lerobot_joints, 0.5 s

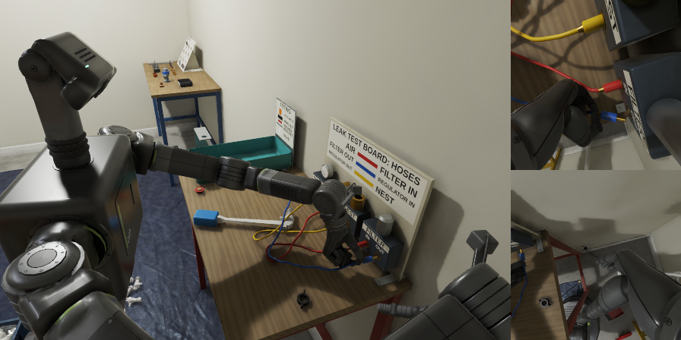R joints 90 50 -73 66 96 -87 56, 571 -306 1053, -30 62 -72, 74 -32 -59, 96, tips 15 -12 123, 21 106 124, 4 106 125, -13 107 122, -28 104 102. L joints 70 4 -63 58 56 -79 164, 637 -44 900, 46 -68 -57, 20 -55 81, 0, tips 16 -39 106, 19 -49 107, 7 -45 62, -10 -43 56, -22 -42 51. Torso joints 303. Base. Camera 258 -570 1549, 15 85 -51, 98 -18 0
{"right_j1.pos": 90.1, "right_j2.pos": 49.9, "right_j3.pos": -72.8, "right_j4.pos": 66.2, "right_j5.pos": 96.0, "right_j6.pos": -87.0, "right_j7.pos": 56.2, "right_grip.pos": 100, "right_thumb_x.pos": 15.0, "right_thumb_y.pos": -12.1, "right_thumb_z.pos": 123.1, "right_index_x.pos": 21.1, "right_index_y.pos": 105.6, "right_index_z.pos": 124.2, "right_middle_x.pos": 4.0, "right_middle_y.pos": 106.3, "right_middle_z.pos": 125.3, "right_ring_x.pos": -12.5, "right_ring_y.pos": 106.7, "right_ring_z.pos": 121.6, "right_little_x.pos": -28.1, "right_little_y.pos": 104.4, "right_little_z.pos": 102.2, "left_j1.pos": 69.6, "left_j2.pos": 4.2, "left_j3.pos": -62.7, "left_j4.pos": 57.6, "left_j5.pos": 55.8, "left_j6.pos": -78.6, "left_j7.pos": 164.1, "left_grip.pos": 0, "left_thumb_x.pos": 16.4, "left_thumb_y.pos": -39.3, "left_thumb_z.pos": 106.0, "left_index_x.pos": 19.4, "left_index_y.pos": -49.4, "left_index_z.pos": 107.4, "left_middle_x.pos": 6.7, "left_middle_y.pos": -45.4, "left_middle_z.pos": 62.2, "left_ring_x.pos": -10.4, "left_ring_y.pos": -43.1, "left_ring_z.pos": 56.0, "left_little_x.pos": -21.9, "left_little_y.pos": -42.0, "left_little_z.pos": 51.0, "t1.pos": 303.2, "forward.pos": 0.0, "left.pos": 0.0, "turn_left.pos": 0.0}

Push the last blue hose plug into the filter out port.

{"right_j1.pos": 90.1, "right_j2.pos": 49.8, "right_j3.pos": -72.9, "right_j4.pos": 66.0, "right_j5.pos": 96.0, "right_j6.pos": -87.1, "right_j7.pos": 56.1, "right_grip.pos": 100, "right_thumb_x.pos": 14.9, "right_thumb_y.pos": -12.0, "right_thumb_z.pos": 123.1, "right_index_x.pos": 21.1, "right_index_y.pos": 105.6, "right_index_z.pos": 124.3, "right_middle_x.pos": 3.9, "right_middle_y.pos": 106.3, "right_middle_z.pos": 125.3, "right_ring_x.pos": -12.6, "right_ring_y.pos": 106.7, "right_ring_z.pos": 121.6, "right_little_x.pos": -28.2, "right_little_y.pos": 104.3, "right_little_z.pos": 102.2, "left_j1.pos": 69.5, "left_j2.pos": 3.9, "left_j3.pos": -62.1, "left_j4.pos": 53.8, "left_j5.pos": 56.0, "left_j6.pos": -76.7, "left_j7.pos": 161.0, "left_grip.pos": 0, "left_thumb_x.pos": 20.4, "left_thumb_y.pos": -59.3, "left_thumb_z.pos": 92.9, "left_index_x.pos": 23.5, "left_index_y.pos": -32.3, "left_index_z.pos": 93.4, "left_middle_x.pos": 6.7, "left_middle_y.pos": -45.4, "left_middle_z.pos": 62.4, "left_ring_x.pos": -10.4, "left_ring_y.pos": -43.2, "left_ring_z.pos": 56.0, "left_little_x.pos": -21.4, "left_little_y.pos": -42.0, "left_little_z.pos": 51.1, "t1.pos": 303.1, "forward.pos": -0.1, "left.pos": 0.0, "turn_left.pos": 0.0}
